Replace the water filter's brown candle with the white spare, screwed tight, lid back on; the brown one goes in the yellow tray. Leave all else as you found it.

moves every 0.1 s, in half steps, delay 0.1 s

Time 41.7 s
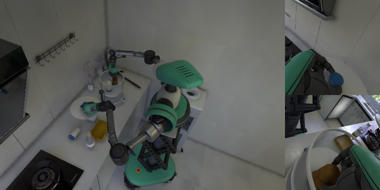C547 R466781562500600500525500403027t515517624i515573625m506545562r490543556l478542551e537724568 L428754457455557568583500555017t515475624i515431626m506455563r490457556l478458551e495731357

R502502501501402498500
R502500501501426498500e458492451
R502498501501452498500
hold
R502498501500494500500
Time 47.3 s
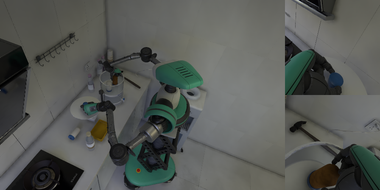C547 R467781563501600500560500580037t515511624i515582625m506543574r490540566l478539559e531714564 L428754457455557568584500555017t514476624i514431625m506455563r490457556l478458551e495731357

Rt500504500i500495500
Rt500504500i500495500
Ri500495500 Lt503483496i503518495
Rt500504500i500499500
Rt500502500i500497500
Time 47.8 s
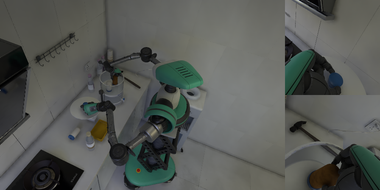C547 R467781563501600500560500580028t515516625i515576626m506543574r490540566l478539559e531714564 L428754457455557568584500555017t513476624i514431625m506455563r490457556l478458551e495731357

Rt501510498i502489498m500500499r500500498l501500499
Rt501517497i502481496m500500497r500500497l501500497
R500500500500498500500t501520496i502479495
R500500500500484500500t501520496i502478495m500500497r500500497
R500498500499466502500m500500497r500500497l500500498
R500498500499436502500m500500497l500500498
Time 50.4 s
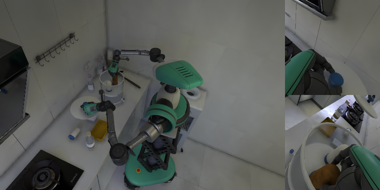C547 R466781562500600500483500401027t515518624i516574625m507545563r490543556l478542551e551722578 L428754457455557568584500555017t515476624i515431625m506455563r490457556l478458551e495731357

R500502500500388500500
R500500500501388498500e399498410
R500500500503390499500
R500500500503412499500
R500498500503440499500e471492462
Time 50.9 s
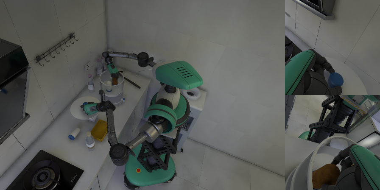C547 R467781562500600499568499427027t516518624i516574625m507545563r490543556l478542551e525722558 L428754457455557568584500555017t515476624i515431625m506455563r490457556l478458551e495731357

R501498503503468499500
hold
hold
hold
hold
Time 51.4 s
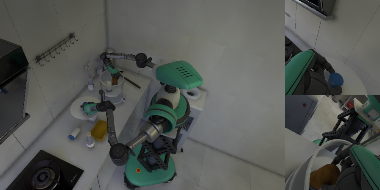C547 R467781562500600499586499449027t516518624i516574625m507545563r490543556l478542551e522722553 L428754457455557568584500555017t515476624i515431625m506455563r490457556l478458551e495731357

Rt500518497i502482496
Rt500507499i501492499
Rt500499500i500501500
hold
Rt500498500i500501500
Rt500498500i500501500
Rt500495500i500504500m500500501
Rt500494500i500507500m500499505r500499502l500499501
Ri500506500m500499506r500498506l501498505
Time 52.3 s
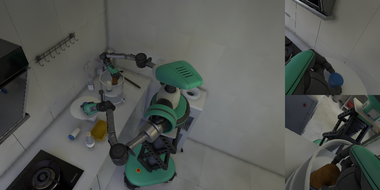C547 R467781563501600500586499448034t516513624i515579626m507545563r490543556l478542551e522721553 L428754457455557568584500555017t515476624i515431625m506455563r490457556l478458551e495731357

Ri500503500m500500506r500499505l500498504
R501498498m500500506r500497505l501499506
R500482500500512500500m500499505r500498504
R499462502500530500500t499500500l501499504
R501466503500562500500m500500502l500500502e529480536
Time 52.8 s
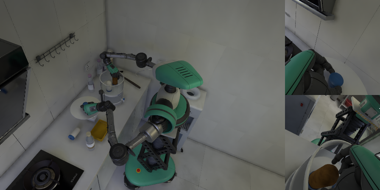C547 R467779562501600500584499446039t516510624i515583626m507544572r490539563l479540557e522721554 L428754457455557568584500555017t515476624i515431625m506455563r490457556l478458551e495731357

R502486501500590500500r500501501l500500501e554484562
R504498501500606500500r500501501e583490582
R502500501500612500500r500501501
R502496501499612502500
R503500499499612502500r500500501e612486567
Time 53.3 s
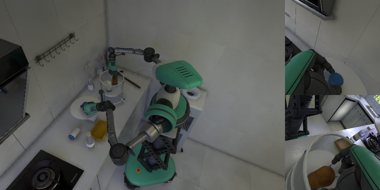C547 R466775563501600501509501400039t515510624i515583626m507544574r490540565l478539559e538717570 L428754457455557568584500555017t515476624i515431625m506455563r490457556l478458551e495731357

R501498498499612502500 Lt500483496
R501500498499612502500
R501500498499604502500
R501500498499596502500e567484514
R501500498500590500500
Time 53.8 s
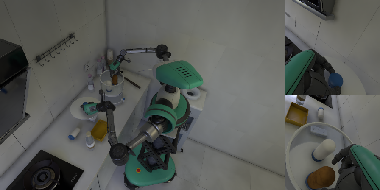C547 R467775563501600500427501431039t515510624i515583626m507544574r490540566l478539559e564715582 L428754457455557568584500555017t513476624i515431625m506455563r490457556l478458551e495731357

R501498498500584500500
R501502498500580500500
R499500497500580500500 Lt503483496
R498498499502584501500
R499498502502588501500
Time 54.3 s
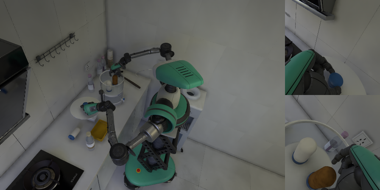C547 R467775562501600499400501510039t515510624i515583626m507544574r490540566l478539559e572711583 L428754457455557568584500555017t514476624i515431625m506455563r490457556l478458551e495731357

R499498502502596501500
R500500500501606498500e427472478
R498500499501612498500
R497498501503612499500
R500498500503612499500e403488452
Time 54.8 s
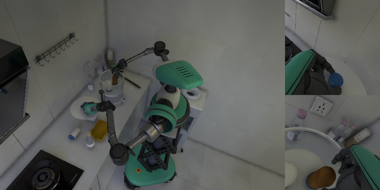C547 R467775563500600499449501586039t515510624i515583626m507544574r490540566l478539559e558706579 L428754457455557568584500555017t514476624i515431625m506455563r490457556l478458551e495731357

R502500501501612496500
R502500501501612496500
R503502499499608496500e427518450
R501520496499586497500
R501536498501556498500
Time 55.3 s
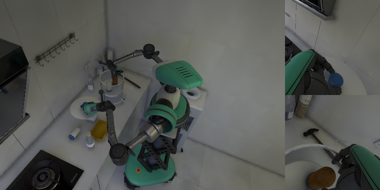C547 R467775563500600500537500593039t515510624i515583626m507544574r490540566l478539559e536707567 L428754457455557568584500555017t514476624i515431625m506455563r490457556l478458551e495731357

R503532499501528498500
hold
hold
hold
hold
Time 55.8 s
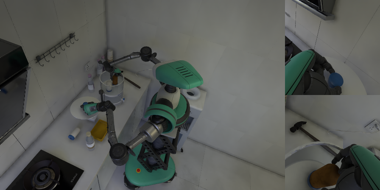C547 R467781562501600500560500580039t515510624i515583626m507544574r490540566l478539559e530711563 L428754457455557568584500555017t514476624i515431625m506455563r490457556l478458551e495731357

hold
Rt500505500i499495500
hold
hold
Rt500504500i500495500
Ri500494500
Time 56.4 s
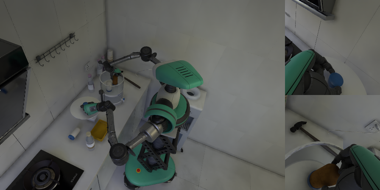C547 R467781562501600500560500580032t515514624i514579626m507544574r490540566l478539559e530711563 L428754457455557568584500555017t514476624i515431625m506455563r490457556l478458551e495731357

Rt500503500i500498500
R500500500t500504500
Rt501502500i501496500 Lt504482496i503517495
Rt501509499i502487498m500500498r500501498l501500499
Rt501516497i502480496m500500497r500500497l501500497
R500500500500494500500t502519496i503477495m500500497
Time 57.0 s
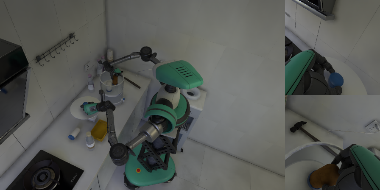C547 R467781563501600500560500580028t515517624i515576626m507544574r490540566l479539559e530711563 L428754457455557568584500555017t516476624i515431625m506455563r490457556l478458551e495731357

R500500500499478502500t502520496m500500497r500500497 Lt501482495
R500498500499452502500i503478495m500500497r500500497l501500498
R500500500500420500500m500500497l501500498e545476534
R500500500500398500500m500500497r500500497l500500498
R500500500499390502500
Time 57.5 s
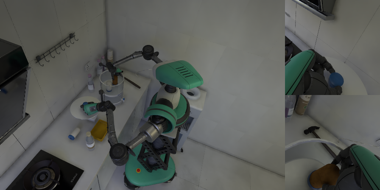C547 R467781563500600500538500593026t515518624i515575626m507544569r490540561l479539556e536709567 L428754457455557568584500555017t515476624i515431625m506455563r490457556l478458551e495731357

R500500500497390501500m500500497r500501497l500500498e588494551
R500500500498390499500
R500500500500390500500m500500497r500501498l500501498e594510541
R500500500499390502500
R500500500497394501500
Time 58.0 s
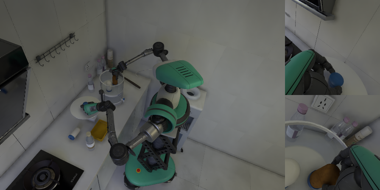C547 R467781563501600500441501581026t515518624i515575626m507544565r490540558l479540553e558708579 L428754457455557568584500555017t515476624i515431625m506455563r490457556l478458551e495731357

R500500500497404501500m500501499r500501499l500501499
R500502500497414501500
R500502500498420499500
R500502500500422500500r499501499l500501499
R500502500499422502500
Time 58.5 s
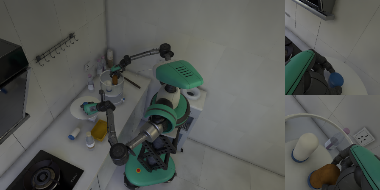C547 R467781563501600500400501497027t516518624i515575626m507545563r490542556l478541551e571713583 L428754457455557568584500555017t515476624i515431625m506455563r490457556l478458551e495731357

R501500503500420500500e479530499 Le500502500
R499500502500414500500
R499500502498406499500
R500500500498398499500
R500500500500392500500
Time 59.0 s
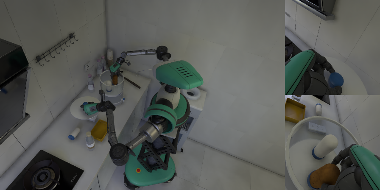C547 R466781563500600500430500429027t517518624i515575626m507545563r490542556l478542551e563718582 L428754457455557568584500555017t515476624i515431625m506455563r490457556l478458551e495731357

R499500502500388500500t499520496r500501500
R499500502500386500500
R499502502500388500500e387504425
R499502502501388498500
R499500502503388499500
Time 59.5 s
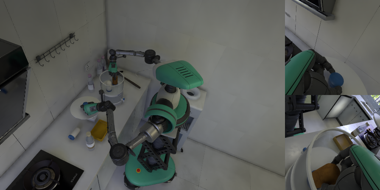C547 R466781563499600499523499403026t517519624i516575626m507545563r490543556l478542551e537722569 L428754457455557568584500555017t515476624i515431625m506455563r490457556l478458551e495731357

R500500500503398499500
R500498500503426497500e454488445
R499498502503454497500t498519496
R499498502503478499500
hold
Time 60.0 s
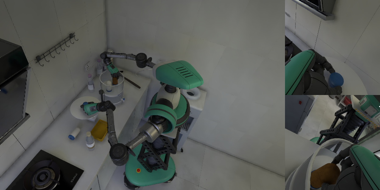C547 R466781562500600499584500446026t517519624i515576626m507545563r490543556l478542551e522721553 L428754457455557568584500555017t515476624i515431625m506455563r490457556l478458551e495731357

R499498502
hold
Rt499511498i501486498
Rt500502500i500498500
Rt500499500i500501500
Rt500498500i500501500
Rt500498500i500501500
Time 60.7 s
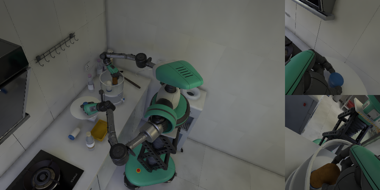C547 R466780563500600499586500449028t516518625i515578626m507545563r490543556l478542551e521721553 L428754457455557568584500555017t515476624i515431625m506455563r490457556l478458551e495731357

Rt500497500i500501500
Rt500493500i500506500m500499503r500498502l501499502
Ri500506499m500500506r500499504l500499503
Rt499496500i500504499m500500506r500497505l501498506
Rt499498500i500500499m500500506r500499506l500499503
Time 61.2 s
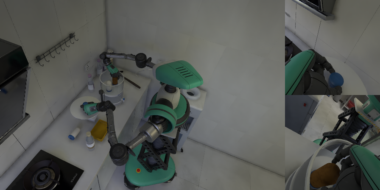C547 R466780563500600500586500449037t516512624i515583626m507544566r490542558l478541552e521721553 L428754457455557568584500555017t515476624i515431625m506455563r490457556l478458551e495731357

R502492501500506500500i500499500m500499505r500500504
R502472501500522500500m500499504r500500504l500500502
R504462501500544500500r500500502e519474528
R504476501501576498500r500500502
R504492501501600498500m500500501l500500502
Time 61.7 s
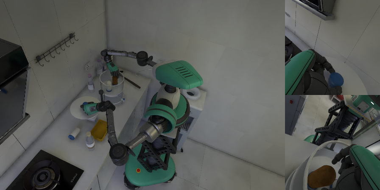C547 R466775563500600500572500430038t515510624i515583625m507544573r490540565l478540557e524718556 L428754457455557568584500555017t515476624i515431625m506455563r490457556l478458551e495731357

R502500501500610500500r500500501
R502500501499612502500l501500501e606488583
R502498501499612502500l501499501
R503498499499612502500e612484560
R501498498499612502500
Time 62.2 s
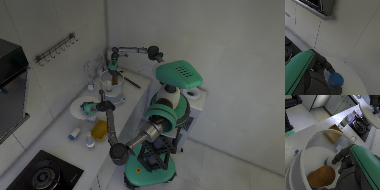C547 R466775563501600501479501402038t515510624i515583625m507544574r490540566l479539559e546716575 L428754457455557568584500555017t515476624i515431625m506455563r490457556l478458551e495731357

R501500498497608501500
R501500498499600502500e576486519
R501500498500590500500
R501500498500584500500
R501502498500580500500
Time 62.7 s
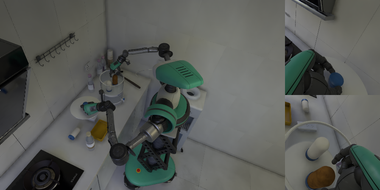C547 R467775563501600500409501458038t515510624i515583625m507544574r490540566l479539559e568712583 L428754457455557568584500555017t515476624i515431625m506455563r490457556l478458551e495731357

R501498498500576500500e518496502
R500498500500580500500
R499498502502584501500
R497498501502590501500
R497500501502600501500
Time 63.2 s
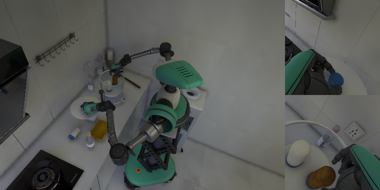C547 R467775563500600499405501530038t515510624i515583625m507544574r490540566l479539559e571710583 L428754457455557568584500555017t515476624i515431625m506455563r490457556l478458551e495731357

R500500500503608499500
R500498500501612498500e408478466
R499500502501612498500
R500500500501612496500e403486450
R501500498501612496500
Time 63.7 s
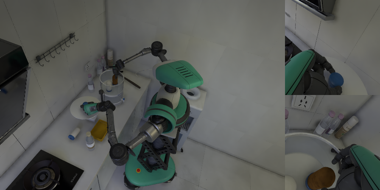C547 R466775563499600499473501596038t515510624i515583625m507544574r490540566l479539559e552706576 L428754457455557568584500555017t515476624i515431625m506455563r490457556l478458551e495731357

R501500498501612496500
R503506499501604496500
R503526499499576497500e450522462
R503536499501546498500e467520475
R503524499501522498500
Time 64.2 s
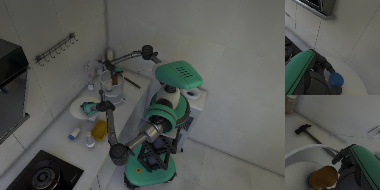C547 R466778563500600500555500583038t515510624i515583625m507544574r490540566l479539559e533709564 L428754457455557568584500555017t515476624i515431625m506455563r490457556l478458551e495731357

hold
hold
hold
Rt500503500i500496500
Rt500504500i500495500
Rt500504500i500495500
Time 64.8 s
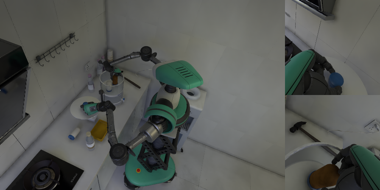C547 R467780563501600500560500580036t515511624i515581625m507544574r490540566l479539559e530711563 L428754457455557568584500555017t515476624i515431625m506455563r490457556l478458551e495731357

Rt500504500i500495500
Rt500504500i500495500
Ri500495500
R500500500t500504500i500501500
Rt501511498i501489498m500500499r500500499l500500499
Rt502528493i503472492m500500497r500500497l500500498
Rt504542485i506458483l501500497
R500498500500496500500t504542485i506458483m500500497r500500497
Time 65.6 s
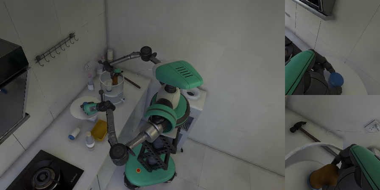C547 R467780563501600500560500580026t515518624i515575625m507544573r490540565l479539559e530711563 L428754457455557568584500555017t515476624i515431625m506455563r490457556l478458551e495731357

R500498500499480502500t504543483i507457481m500500497r500500497l501501497
R502498501499458502500i506456481m500500497
R501498503500428500500t504538487i505460485m500500497r500500497l500500498
R501498503500406500500t503530491i504467489m500500497r500500497l500500498e559480543
R499500502499396502500i504468490m500500497l500500498
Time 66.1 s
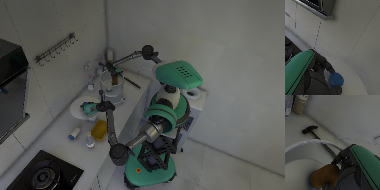C547 R466780563500600500533500594025t515519624i516575625m507544568r490540561l479540555e535709567 L428754457455557568584500555017t515476624i515431625m506455563r490457556l478458551e495731357

R500500500497394501500t504535489i505465488m500500497r500501497l500501498e580490549
R500500500497394501500t505540486i504461485m500500497l500501498
R496500499499394502500t508543483i499458481m500501498e587506541
R495500496499392502500t514542483i490459480m500501498r500501499l500501499
R501500498498396499500t513543483i501457480m500501499
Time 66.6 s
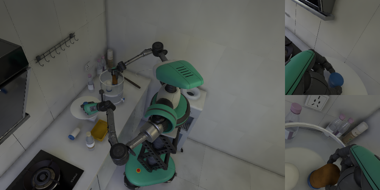C547 R467780563500600500448500586023t508520624i526573626m507544564r490541557l478541552e556707578 L428754457455557568584500555017t515476624i515431625m506455563r490457556l478458551e495731357

R502500501497404501500i506457482r499502499
R500500500497412501500
R501500498500418500500
R501500498500420500500t502542484
R499500497499422502500
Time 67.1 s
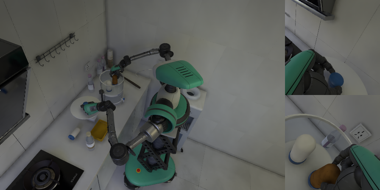C547 R466780563501600500401501514025t520520624i514575625m507545563r490543556l478542551e571712583 L428754457455557568584500555017t515476624i515431625m506455563r490457556l478458551e495731357

R499500497499422502500e487526500 Le499500502
R501500498499418502500e474538497
R501500498498412499500t500542484i508457482e462540493
R501500496498404499500
R501500496499396502500
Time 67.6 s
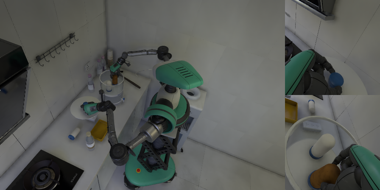C547 R466780563501600500422501437025t519519624i514575625m507545563r490543556l478542551e566719583 L428754457455557568584500555017t515476624i515431625m506455563r490457556l478458551e495731357

R501500498499392502500
R501500498500392500500e395508451
R499500497500392500500
R501500498500392500500t500542483i508456481e395496427
R501500496501392498500
